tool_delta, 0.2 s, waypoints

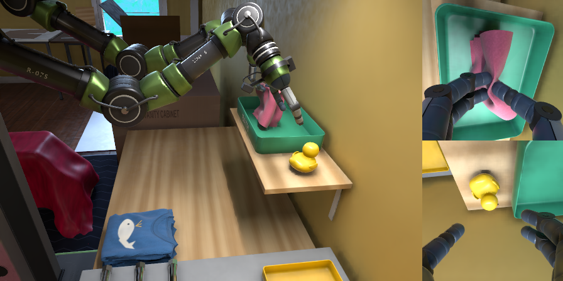R 211 305 660, 50 86 6, -13 0 99, 70, tips 0 -44 145, 12 43 147, -12 43 147. L 192 341 935, 25 97 3, 96 -25 14, 1, tips 0 7 143, 12 -10 145, -12 -11 145. Base. Camera 776, 1 51 86, 100 -2 0

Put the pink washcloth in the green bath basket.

R500500500t500500500i500500501m500500501 L500508521497500501499t500492496i500509497m500508497 B500500500
